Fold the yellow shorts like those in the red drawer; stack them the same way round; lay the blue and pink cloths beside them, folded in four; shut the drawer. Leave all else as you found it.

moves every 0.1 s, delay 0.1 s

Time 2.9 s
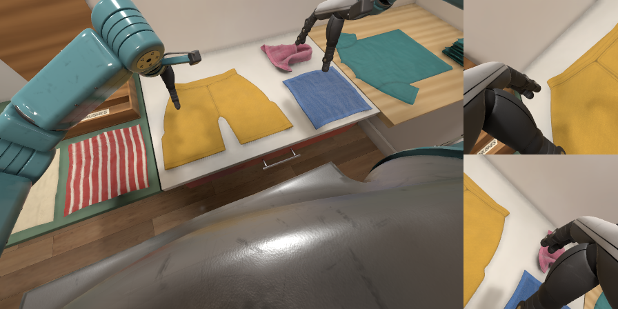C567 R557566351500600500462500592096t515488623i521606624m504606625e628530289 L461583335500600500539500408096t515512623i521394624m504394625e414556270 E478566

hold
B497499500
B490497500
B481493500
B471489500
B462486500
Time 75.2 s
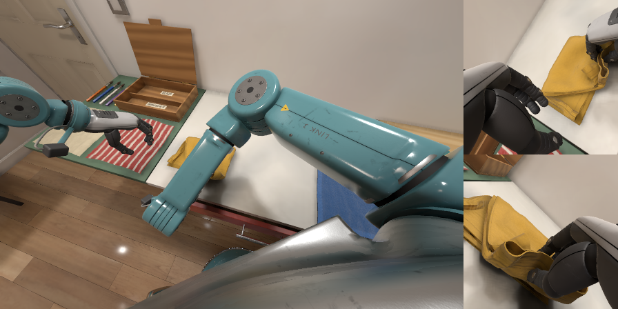C556 R480618310511593535526463589000t516543622i521560626m502556625e517547309 L437588317500600500430500429039t515480624i521426625m504426625e382549240 E480555

hold
R500499498498501501500t503528485i499474488m502489495
R499498496497501501500t501512494i499487494m502499498
R499498494496500502500t499489501i500504498m502511500
R499497494495500502500t499479502i501512499m501515500e506503504
R499497494495500502500t499478502i501513500m500515500e507504504
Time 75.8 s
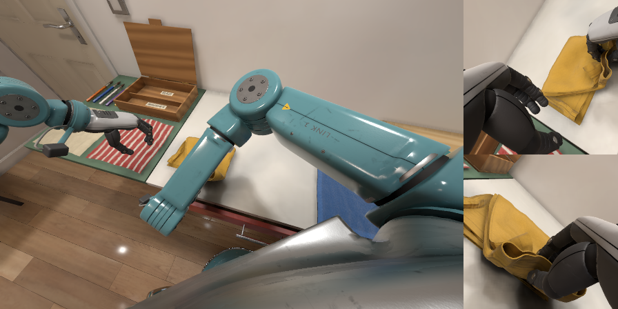C556 R479617308509594532527467591004t516541622i520560625m504560625e517547309 L437588317500600500430500429039t515480624i521426625m504426625e382549240 E480555

R499497495495500501500t500483502m500508501e506503503
R498496495495499501500t500495500i500503500m500502500e505501503
R498496494495499501500t500501500e505501503
R499496495496499501500i500499500m500499500e505502503
R499496495496499502500e505501503
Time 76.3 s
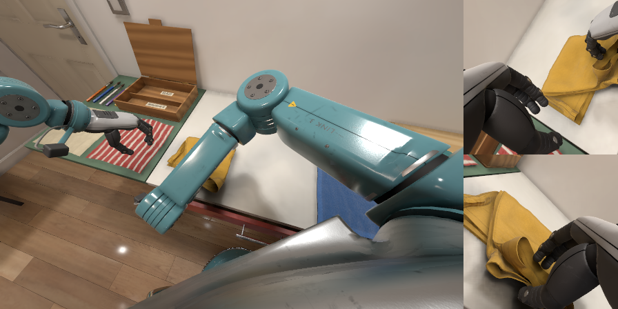C556 R479615305507597523527476593038t515520624i521573625m504573625e521548311 L437588317500600500430500429039t515480624i521426625m504426625e382549240 E480555

R499496494495499502500t500504500e505501503
R498495494495499501500t500508499i500497500m500498500e505501503
R499495496495498501500t500499500i500500501m500499500e506502503
R499494496496498501500i500501500m500501500e506502503
R499494496496497501500i500502500e505501503
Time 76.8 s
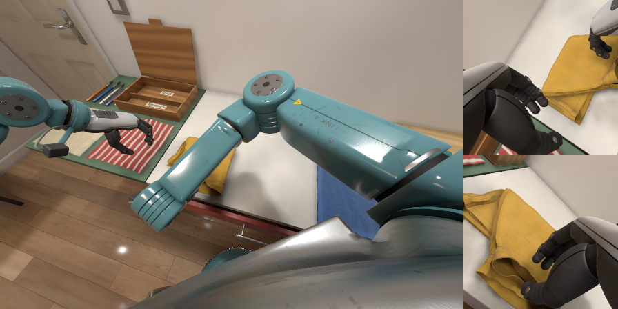C556 R478613302504599515525485596030t515526624i521570625m504571625e523549313 L437588317500600500430500429039t515480624i521426625m504426625e382549240 E480555

R499494496496497501500e505501503
R499494496496497501500i500501500e506501503
R500494495497497501500t500499500i500501500m500501500e505500502
R500494496497496501500e504498502
R500494496497496500500t500498500i500501500
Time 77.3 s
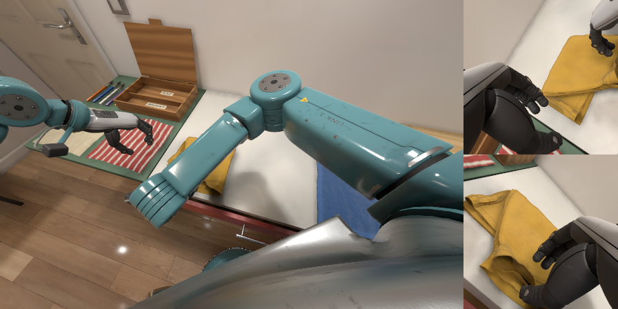C556 R477610299502600508520492598037t515521624i521573625m504573625e526549314 L437588317500600500430500429039t515480624i521426625m504426625e382549240 E480555

R500493497496496500500
R500492496496497501500i500501500m500501500e503489503
R500492496497497501500e502485503
R500493497497497501500e502486503
R500496498e502492502
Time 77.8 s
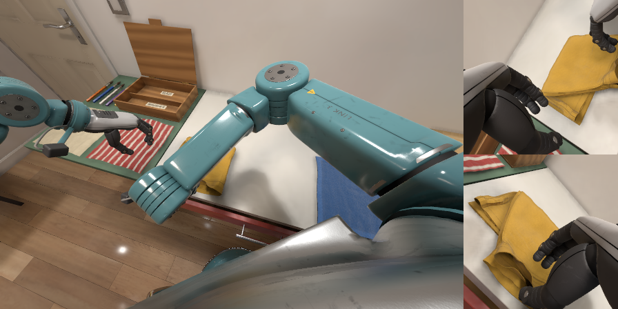C556 R477606297500600502514498599040t515520624i521574625m504574625e528545316 L437588317500600500430500429039t515480624i521426625m504426625e382549240 E480555

R500498500499499500500
hold
hold
hold
R504495507500498500500e507487504 L498500503500496500500
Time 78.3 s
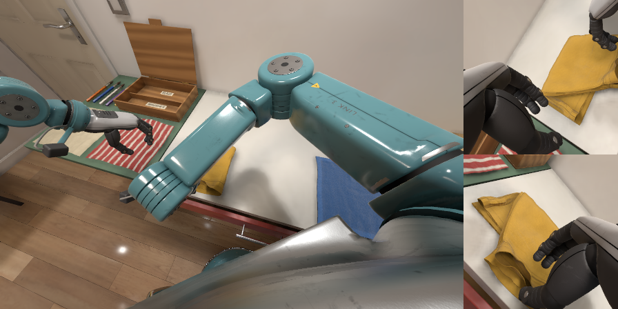C556 R477605297500600500512500599040t515520624i521574625m504574625e529543317 L437588317500600500430500429039t515480624i521426625m504426625e382549240 E480555

R508488516500495500500e516474508 L495500505500492500500
R513480527500492500500e530469512 L493501509500488500500
R516477534500490500500 L491502511500485500500
R517478539500488500500 L490501513500483500500
R516483540500488500500 L489501512500482500500
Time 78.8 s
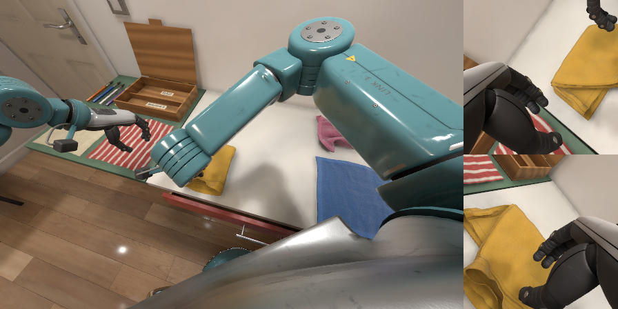C556 R483597309500600500499500600040t515520624i521574625m504574625e540532321 L433589321500600500444500417039t515480624i521426625m504426625e382549240 E480555

R515489541500488500500 L489502512500482501500
R514494543500488500500 L489502512500482501500
R514496544500488500500 L490502513501483500500
R513497545500488500500 L490502513501483500500
R513497545500488500500 L489502512500482500500
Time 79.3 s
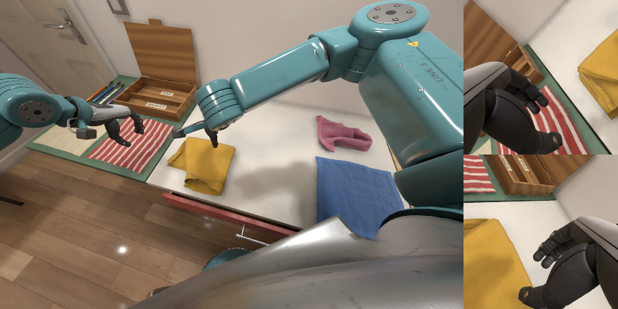C556 R490592331500600500478500597040t515520624i521574625m504574625e564527324 L428590327500600500473500404039t515480624i521426625m504426625e383549242 E480555

R514498546500488500500 L490501512500482500500
R514498546501488500500 L490501512500483500500
R513499546501489500500 L490502512500483500500
R512499542500490500500 L491502511500485500500
R510499536500491500500 L492502509500487501500e504497508
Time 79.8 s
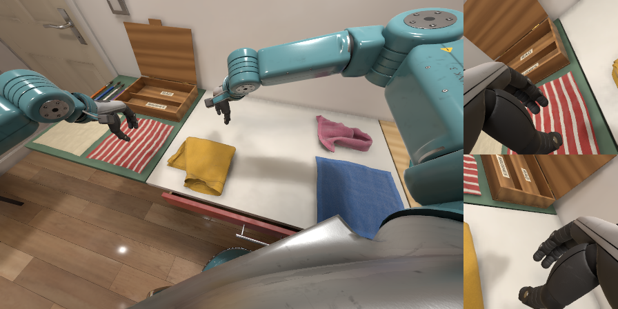C556 R497591355500600500458500591040t515520624i521574625m504574625e578529322 L422590333500600500505500400039t515480624i521426625m504426625e385550246 E480555

R508499527501493500500e504499499 L494501507500490501500
R505500519501495500500 L495500505500493500500
R503499511 L497499503501496500500
hold
hold
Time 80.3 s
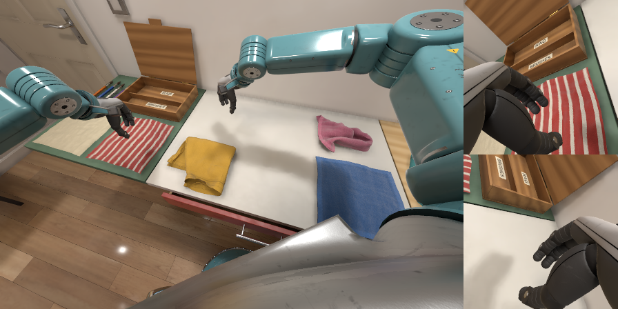C556 R500591366500600500450500586040t515520624i521574625m504574625e581529322 L420591336500600500519500402039t515480624i521426625m504426625e387549249 E480555

hold
B498498497
B493493488
B484485476
L503499499 B476476463
B468469451
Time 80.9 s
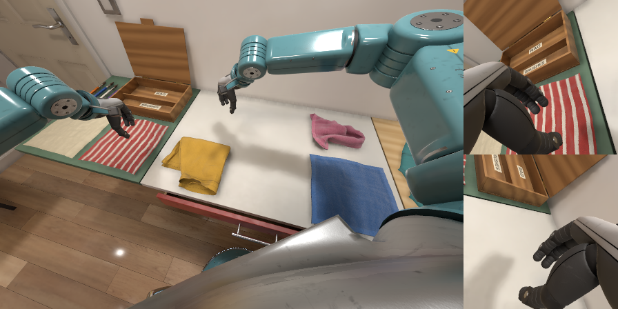C556 R500591365501600500450500586040t515520624i521574625m504574625e582529321 L420591336500600500518500402039t515480624i521426625m504426625e388549248 E480555

B462464442
B457461435
B454458430
B452457428
B452457428
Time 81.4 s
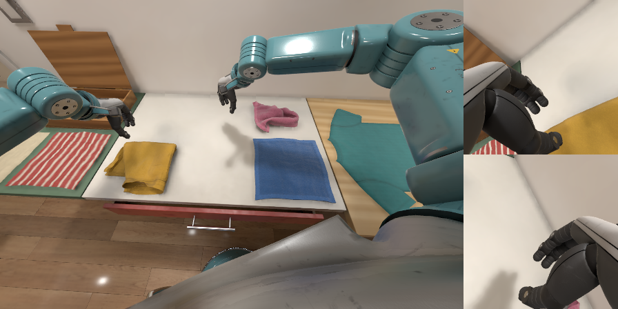C556 R500591366500600500450500586040t515520624i521574625m504574625e581529321 L420591336500600500518500402039t515480624i521426625m504426625e387549249 E480555

L499500499500500500500 B453458429
L499500499 B456460434
B461465441
L499500500 B468470450
B475476461
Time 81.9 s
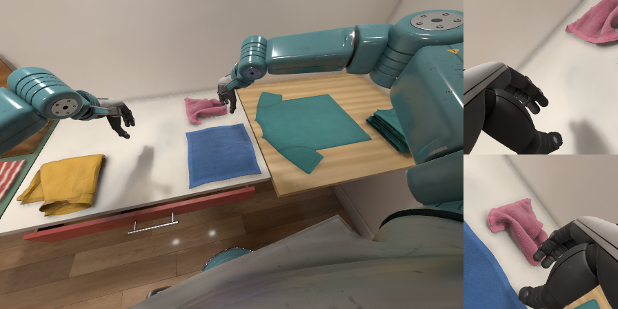C556 R500591366500600500450500586040t515520624i521574625m504574625e580529321 L420591336499600500518500402039t515480624i521426625m504426625e386549249 E480555

B483483473
B491491486
hold
hold
hold
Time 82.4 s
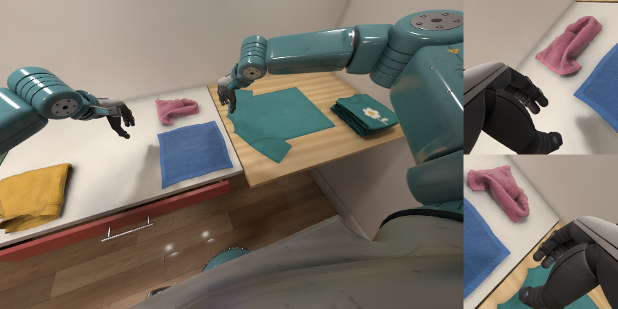C556 R500591366500600500450500586040t515520624i521574625m504574625e581529322 L420591336499600500518500402039t515480624i521426625m504426625e387549249 E480555

hold
hold
hold
hold
E509498
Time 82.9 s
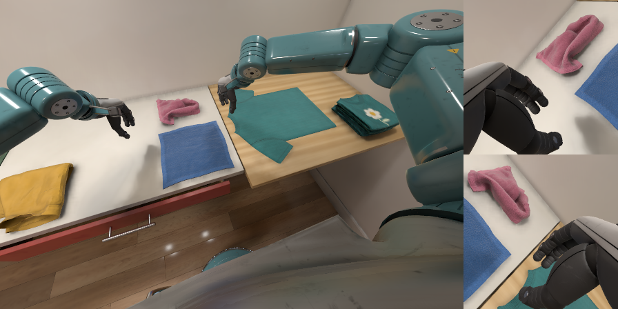C556 R500591366500600500450500586040t515520624i521574625m504574625e581529321 L420591336500600500518500402039t515480624i521426625m504426625e387549249 E480555

E531492
E558485
E574481
E569483
hold
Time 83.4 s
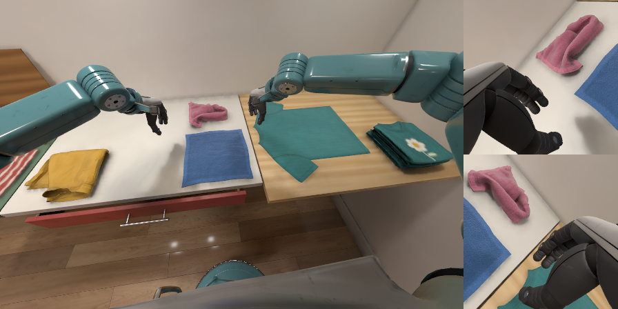C552 R532592362500600500471500596040t515520624i521574625m504574625e600531300 L447592352500600500495500400039t515480624i521426625m504426625e395550275 E494552

hold
hold
hold
hold
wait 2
R496504506 L506503506
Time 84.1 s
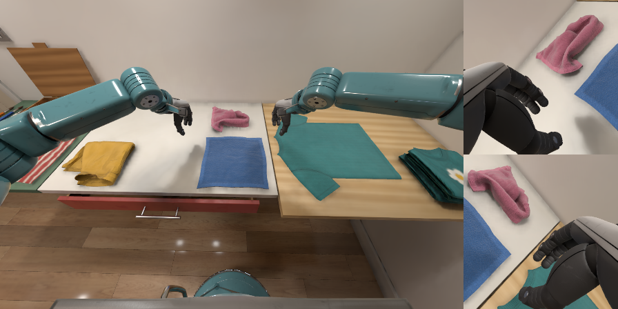C551 R546593358500600500482500598040t515520624i521574625m504574625e608531289 L461593357500600500484500401039t515480624i521426625m504426625e401550286 E500550

R491508513 L512507513500499500500
R487514519500501500500 L518513520
R484518523500502500500 L521518523500499500500
R483521523 L522521523500498500500
R485523521500501500500 L521523521
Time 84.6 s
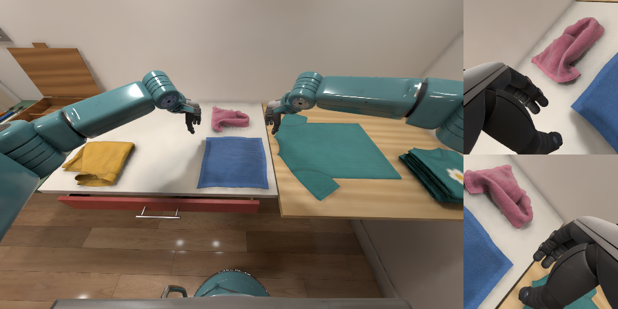C551 R540599366500600500484501599040t515520624i521574625m504574625e600534294 L469598366500600499485499401039t515480624i521426625m504426625e409553291 E500550

R487525518501501500500 L519525518501498500500
R488526515501502500500 L517526515
R489527511e479514507 L514527512501498500500
R491527509 L511528509
R493525506501501500500 L509526506500498500500
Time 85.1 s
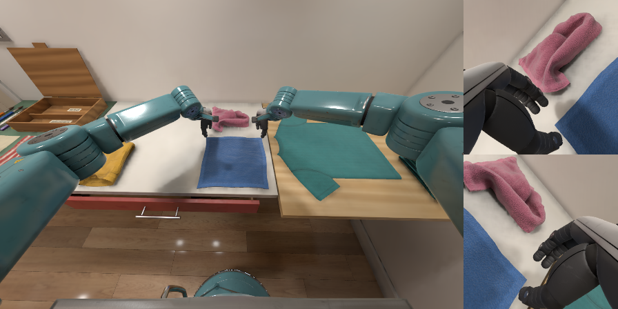C551 R534612374500600500486500599040t515520624i521574625m504574625e587543299 L478612374500600500489500401039t515480624i521426625m504426625e424558296 E500550

R495522504500502500500 L506524504
R497518502 L504519503
R498514500 L502515501501499500500
R500507500501501500500 L502507500
hold
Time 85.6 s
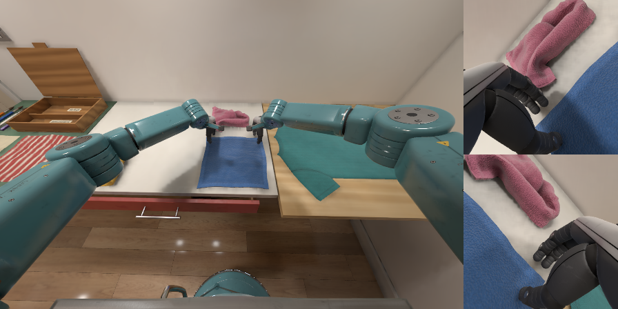C551 R532622375500600500488501599040t515520624i521574625m504574625e581549300 L480622376500600500491500400039t515480624i521426625m504426625e431564296 E500550

R500500500 L500500500
hold
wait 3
R500502500 L500502500
R500504500 L500504500
R500505500 L500505500
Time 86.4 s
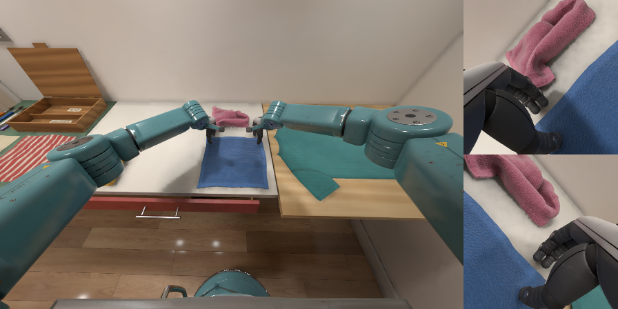C551 R532623375500600500488500599040t515520624i521574625m504574625e581550300 L480623376500600500491500400039t515480624i521426625m504426625e431564296 E500550

R500505500 L500505500
R500505500 L500505500
R500505500 L500505500
R500506500 L500506500t500501501
L500506500
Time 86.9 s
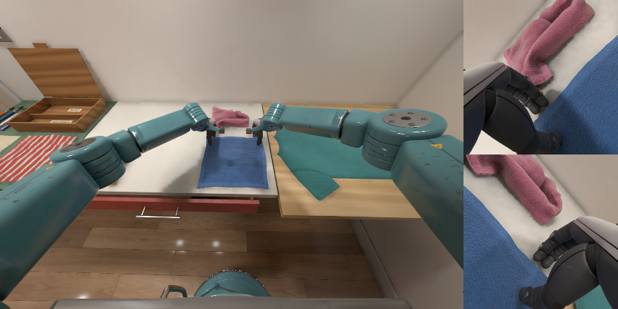C551 R532624376500600500488500599040t515519624i521574625m504574625e581551300 L480624376500600501491500400039t515480624i521426625m504426625e432565296 E500550

Lt501501501
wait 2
Rt501502500i500499500m500499500 L499506500499500500500t501499500i500501500
R500505499499500500500t501509499i500494499m500497499 Lt501492499i500506499m500502500
R500505499498500500500t501504500i500495500m500495500 L499505499499500500500t501496500i500505500m500504500
R500504499t501501500i500499500m500499500 L499504499499500500500t501499500i500501500m500501500
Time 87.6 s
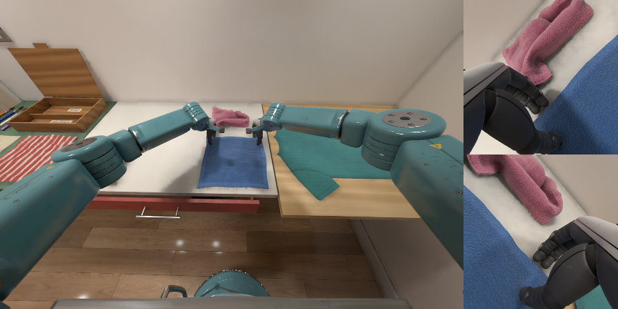C551 R532625376500600499488501599037t514521624i521572625m504573625e580551300 L480624376500600499491499400037t514479624i521428625m504426625e432565296 E500550

R501504499499500500500t502515497i500491498m500495499 L499504499499500500500t502485497i500508498m500504499
Rt504530491i499482495m500490497 Lt503471491i499518495m500509498
R501503499t505537486i499477492m500487496 L500503499t505462485i499524492m500512496
R500503499t503528487i499482493m500488496 L500502499t504472487i499519493m500512496
R500502498t502518492i500485495m500491498 L499502498t503479490i500517494m500509498
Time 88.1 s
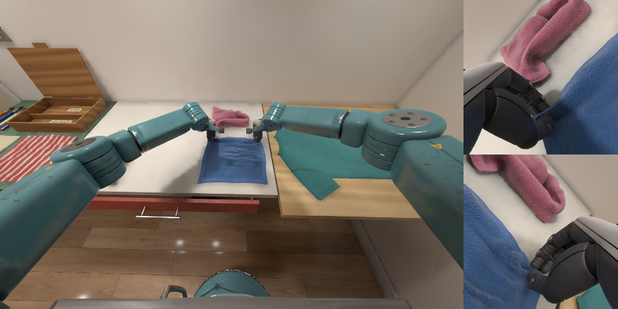C551 R532625374500600497488503599000t517545618i520556622m504562622e581551300 L480625375500600497491497400004t516458619i520442622m504437623e432565296 E500550

R500502498i500485494 L499503498t503478489i500518493
R501503498t503513494i499484494m501495500 L500503498t503477489i499519493m501506499
R500503498i498484493m501495499 L500504497t502476488i497520492m501507498
R501503498t503515492i498481492m500494499 Lt502475487i498522491
R501504498t503515493 L498505498t504475486i500523490m500508497
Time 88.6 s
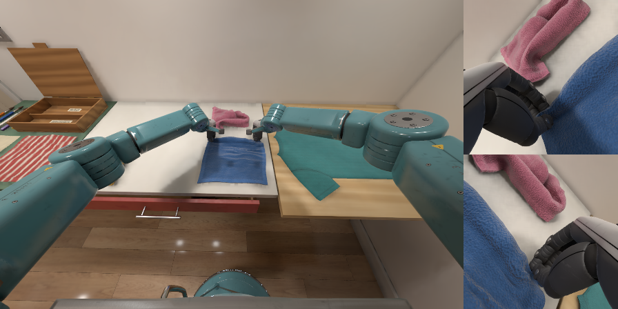C551 R532625374500600498488502599000t516552617i522555623m505553621e581551300 L480625374500600498490498400000t516456620i519441624m504443622e431565296 E500550

R501504498t503517491i497480491m500494498 L498505498t505474486i503524490
R502505498t505518490i501479490 L499505497m501508497
Rt505519489i500477489m501494497 Lt503473485
R500505498 Lt503472485i499525489m501508497
hold
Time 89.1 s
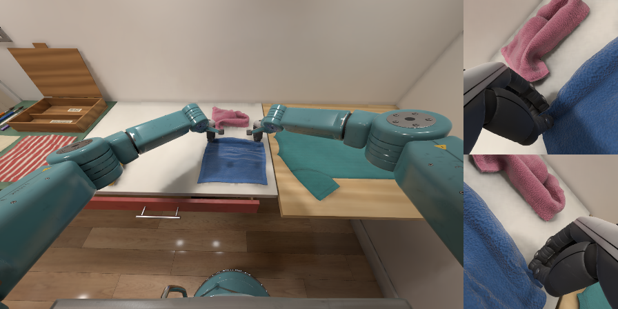C551 R532625373500600498489502599000t515552617i521555624m504551622e582551300 L480625374500600499491499400000t517457621i520442625m504445623e430566295 E500550

Rt504519489m500493497 Lt503471484m500509496
Li499526488
Rt504520489 Lt504470484m500510496
hold
R500504498 Lt504469483
R500501498t505520488i497478489m501493497 L500502497i499527487m501510495
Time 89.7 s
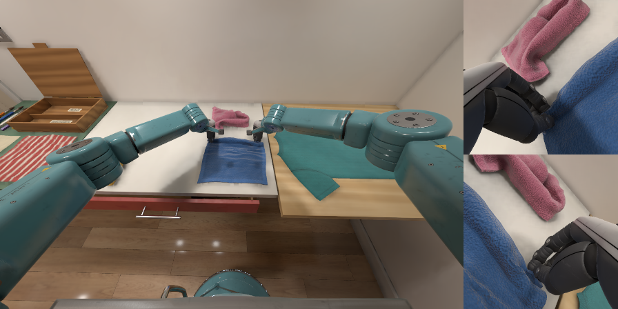C551 R532625373500600498489502599000t515553618i522554624m503551622e582551300 L480625374500600499491499400000t517457622i521442625m504445624e430566295 E500550

R500496497500499500500 L500498496500500501500
R500490495501500500500i497477489 L499493495501500500500
R500483493503500500500m502492496 L499487494502500500500t504469482
R500480491503500500500t505521487i497477488 L499481492502500500500
R499479489503500500500i497476488m501492496 L501479489503500500500
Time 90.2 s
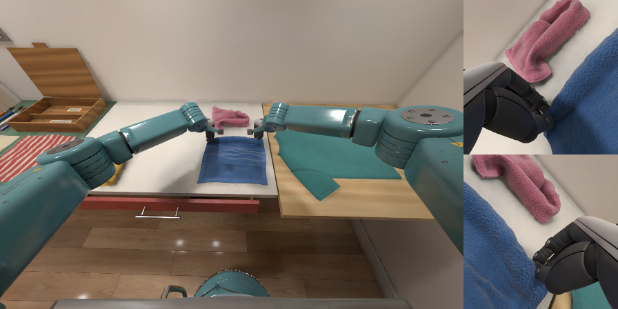C551 R532620370500600501488499599000t515552619i522554625m504550623e586549299 L480621371500600500491500400000t517457622i520442626m505446624e427565295 E500550

R500479487503500500500 L500480487503500500500
R500481485503500500500 L500483487503500499500
R500488490t505522487m501492496 L500489492
hold
hold
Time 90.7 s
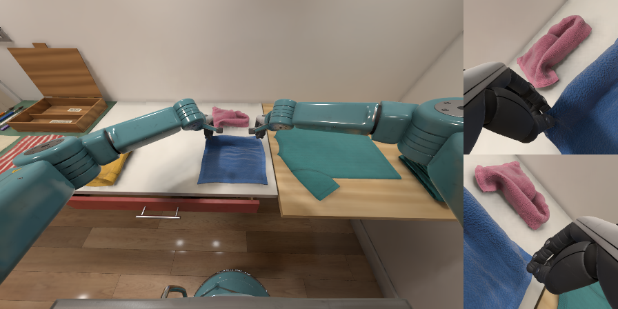C551 R532612365500600505488495599000t515552619i522552625m504550623e593544297 L480612366501600505491505401000t517457622i520442626m505445624e420563293 E500550

R500500500t505523486m501491495 L500500500
Rt504519490i497480490m500493497
Rt502512493i498484493m500495498
R500501503t501506495i499489495m499499499
R500501506t500488501i498505500m499511501
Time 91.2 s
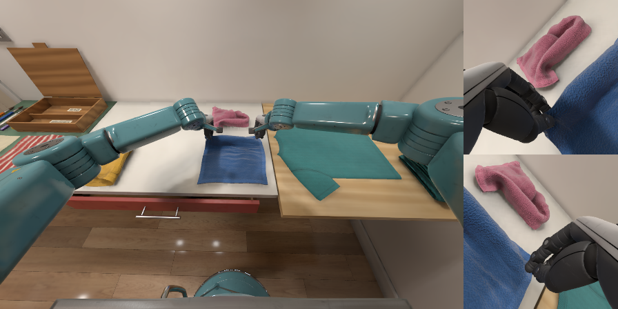C551 R532611365500600505488495599000t516554618i525546623m504550624e593544297 L480612366501600505491505401000t517457622i520442626m505445624e420563293 E500550

R499501510499501500500t498467505i499526505m499521503
R498502514499502500500t498463506i501528505m499525503
R498504516499502500500t500470504i501522502m500518501
R499505515499502500500t500487501i498510499
R500505513m501502500
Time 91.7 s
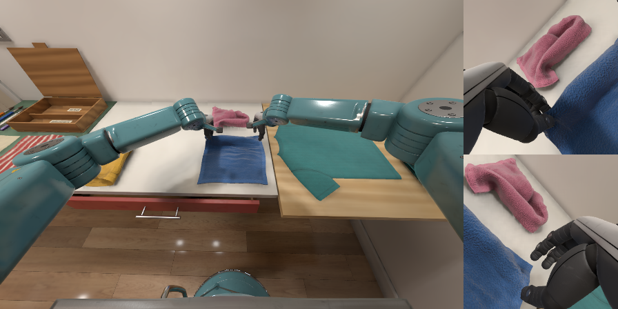C551 R532613371500600503491497600041t514519623i525575627m503575626e588545298 L480612366501600505491505401000t517457622i520442626m505445624e420563293 E500550

R499505512499501500500t501499501
R500506510499502500500
R499508508t501501501i499499499
R500509507499501500500
R500511506i499500500
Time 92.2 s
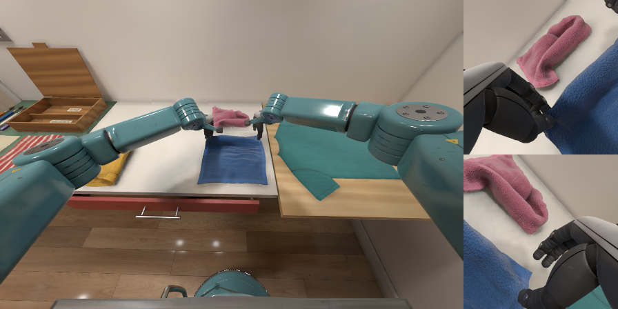C551 R531616376500600501493499600044t515517624i522576625m504576626e582548300 L480612366501600505491505401000t517457622i520442626m505445624e420563293 E500550

R500512504m500500499
R500512502
R500509502
R500508501
R500505501
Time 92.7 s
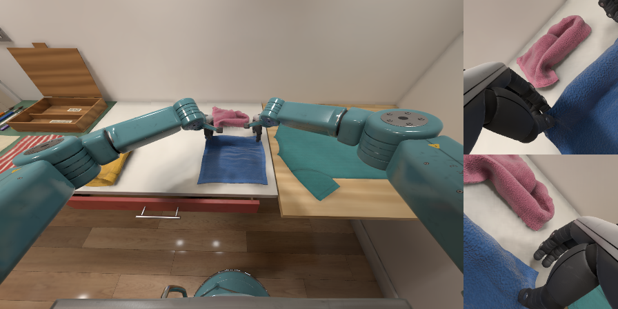C551 R531621378500600501493499600044t515517624i521577626m504576625e579551300 L480612366501600505491505401000t517457622i520442626m505445624e420563293 E500550

hold
R500500500
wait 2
R500501500
R500503500
R500505500
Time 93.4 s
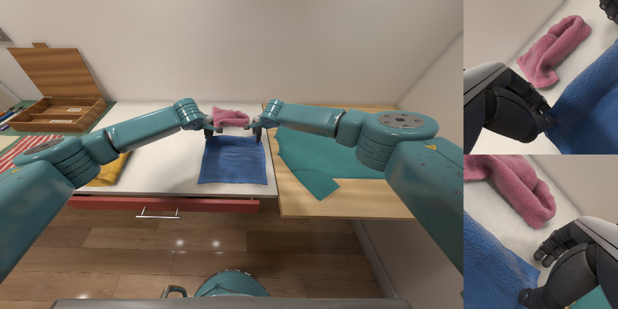C551 R532623378500600501493499600044t515517624i521577626m504576625e579552300 L480612366501600505491505401000t517457622i520442626m505445624e420563293 E500550

R500505500
R500506500
R500506500
R500507500
Rt501500500
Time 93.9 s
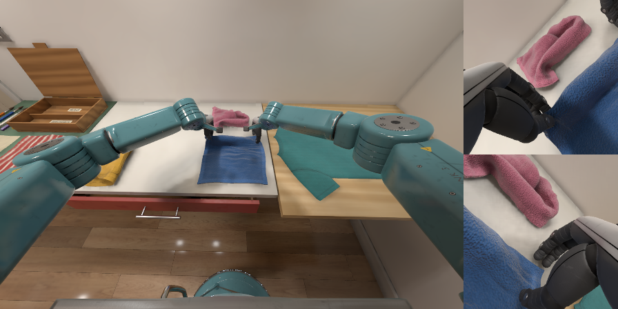C551 R531624379500600501493499600045t514517624i521577626m504576625e578554300 L480612366501600505491505401000t517457622i520442626m505445624e420563293 E500550

hold
R501507500
Rt502501501
R501507499
hold
Rt503501500
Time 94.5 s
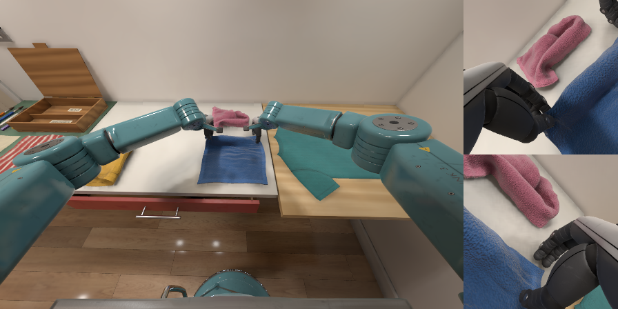C551 R531624379500600500493500600045t514517625i521577626m504576625e577554300 L480612366501600505491505401000t517457622i520442626m505445624e420563293 E500550

R501508500501500500500t503501500
hold
Ri500499499
R501507499t501502500i500498500
Rt501509499i500494499m500498500
R501506499t501503500i500498500
Rt501508500i500496500m500498500
R501505500t502516497i500492498m500495499
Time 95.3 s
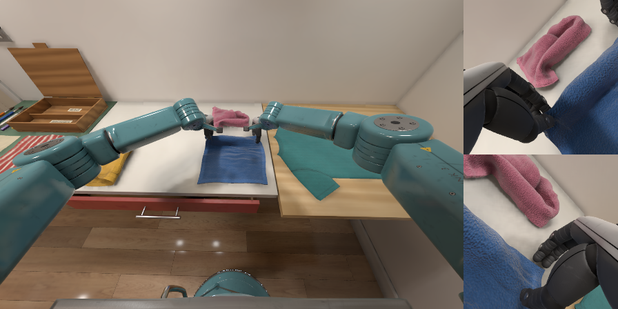C551 R531624378500600501493499600040t514518624i521572625m504575625e578554300 L480612366501600505491505401000t517457622i520442626m505445624e420563294 E500550

Rt501502500i500499500m500499500
Rt501505499i500498500m500498500
Rt501503500i500498500m500498500
Rt501506499i500495499m500497499
R501505499m500497500
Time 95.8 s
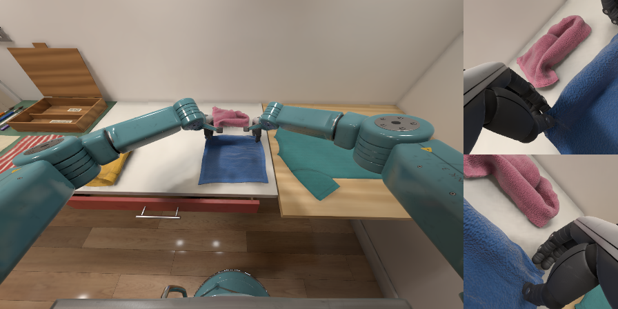C551 R531625378500600501493499600029t515526623i521568625m504571625e578554300 L480612366501600505491505401000t517457622i520442626m505445624e420563293 E500550

Rt501512498i500493499m500495500
R501505499t501515497i499491498m500494499
R501505499t502523492i499485495m500491497
R501505499t502517494i499488496m500492498
R501504499t501508498i500493499m500496500
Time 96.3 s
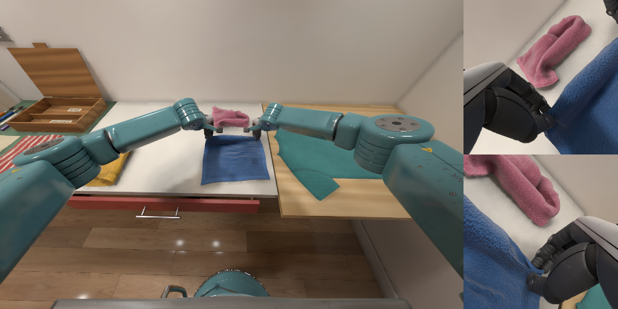C551 R531625378500600501493499600006t515540620i520558623m504563623e578554300 L480612366501600505491505401000t517457622i520442626m505445624e420563293 E500550

R501504499t501502500i500496500m500500501
R501505499t501500501i500497500m500500501
Rt501498502i500498500
Rt501497502i500498500m500500501
R501506498t500491503i500504501m500502501
Ri500503501m500501501
R501506497t500490503m500501501
Rt500493502
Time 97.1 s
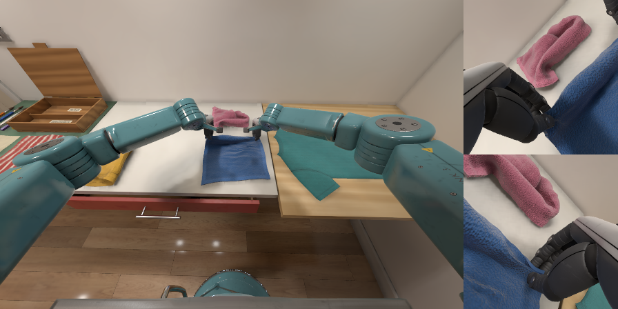C551 R531625378500600502493498600007t515540622i521561625m504562625e579554300 L480612366501600505491505401000t517457622i520442626m505445624e420563293 E500550

R501507497t501505499i500493498m500497499
Rt502514495i500487495m501493497
R501506497t503519492i499484494m501491496
Rt504526487i499480491m501490496
Rt505527485i499479490m500490495
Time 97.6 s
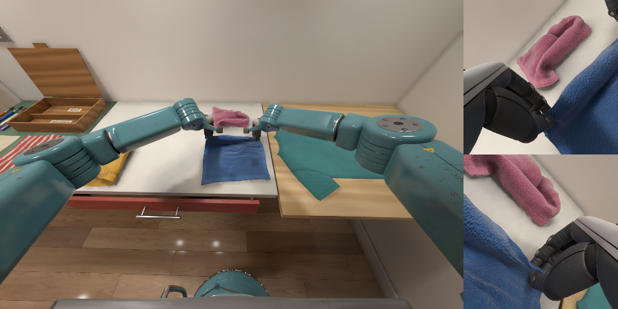C551 R531625377500600502493498600002t515542621i521558624m505559624e579554300 L480612366501600505491505401000t517457622i520442626m505445624e420563293 E500550

Rt504528485i498479490
R501505498i498478490m500490496
Rt506528485
R502506499i499477489
R503506499t506529484i501476489m501489495
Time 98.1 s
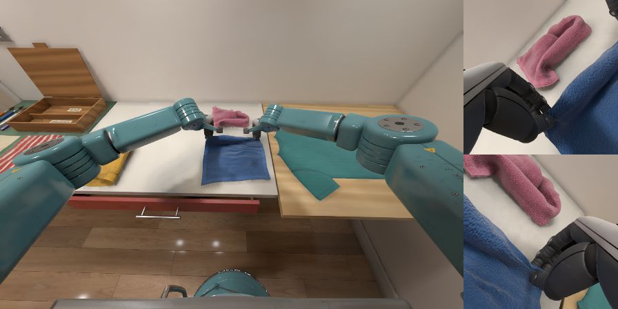C551 R531625377499600502493498600000t514543621i519558624m504558624e580554300 L480612366501600505491505401000t517457622i520442626m505445624e420563293 E500550

hold
Ri498476489
hold
Rt506530484
hold
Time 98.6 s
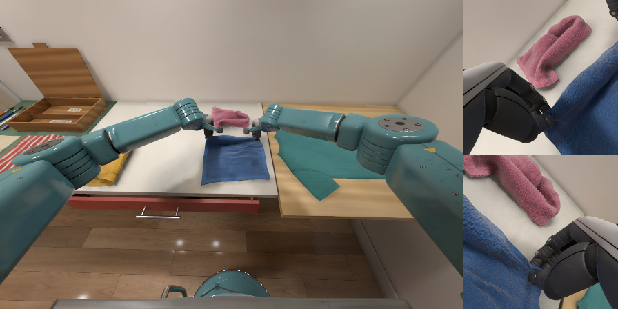C551 R531625377499600502493498600000t515543621i522558625m505558624e580554300 L480612366501600505491505401000t517457622i520442626m505445624e420563293 E500550

R501505498m500488495
R501502497i497475488 L500498500501500500500
R501497496500500500500 L500495498
R501490494502500500500t505531483m499488494 L500492496502500500500
R501484492 L500490493502499500500
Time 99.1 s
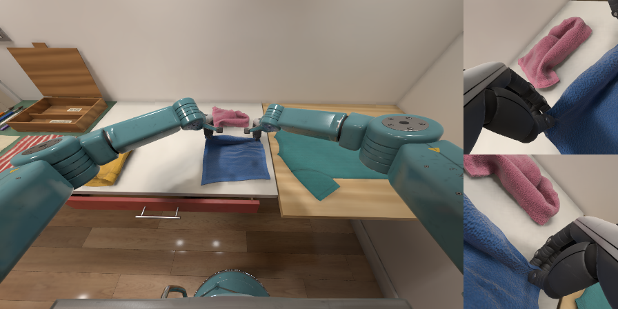C551 R532624375500600502493498600000t515543622i521558625m505557625e581553299 L480611365501600506491506401000t517457622i520442626m505445624e419563293 E500550

R501480490503499500500m500488494 L500490491502499500500
R501479488503499500500i498474488 L500490489503499500500
R501479486503500500500 L500491487503500500500
R501480484503500500500i498474487 L500492486503500500500
R501482482503499500500t505532482m500487494e516488495 L501493484502499500500
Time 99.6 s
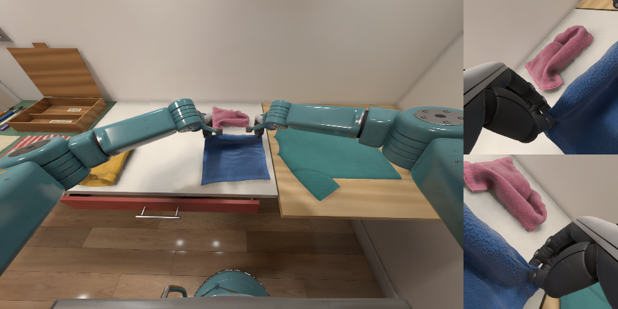C551 R532613370499600508493492599000t515543622i522558626m504557625e589549298 L480606360501599511492511401000t517457622i520442626m505445624e415562292 E500550

R501484481502499500500i497474487e515489495 L501495483502499500500
R501486480502499501500e515492494 L501497482503500500500
R501489478503500501500m502488494e515495494 L500499481503500499500
R501491478503500500500 L501500481502499499500
R501495477503499500500 L501503480502499500500
